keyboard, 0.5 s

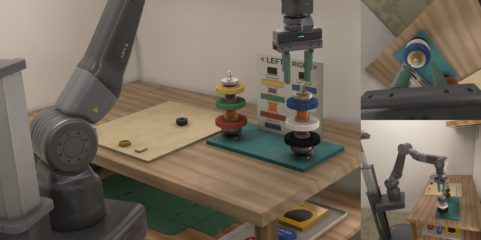R 266 393 1443, 1 100 0, -98 1 -18, 42. Base. Camera 617, -2 32 95, 100 6 0

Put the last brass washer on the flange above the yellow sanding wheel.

> a102 f10 w35 q5
